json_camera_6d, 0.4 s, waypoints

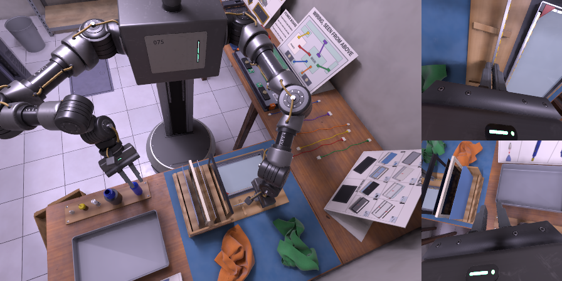R -254 137 736, 36 81 47, -76 55 -36, 22. L 200 248 951, -8 47 88, -33 -84 42, 5. Base. Camera 977, 8 -47 -88
{"right": {"position": [-0.254, 0.137, 0.736], "rotation": [0.544, 0.232, -0.806, -0.759, 0.546, -0.356], "gripper": 0.022}, "left": {"position": [0.200, 0.248, 0.951], "rotation": [-0.941, 0.253, -0.224, -0.328, -0.845, 0.423], "gripper": 0.005}, "base": [0.000, 0.000, 0.000]}

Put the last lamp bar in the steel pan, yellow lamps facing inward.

{"right": {"position": [-0.254, 0.137, 0.736], "rotation": [0.545, 0.231, -0.806, -0.759, 0.545, -0.356], "gripper": 0.022}, "left": {"position": [0.193, 0.217, 0.946], "rotation": [-0.718, 0.584, -0.377, -0.691, -0.661, 0.293], "gripper": 0.000}, "base": [0.000, 0.000, 0.000]}
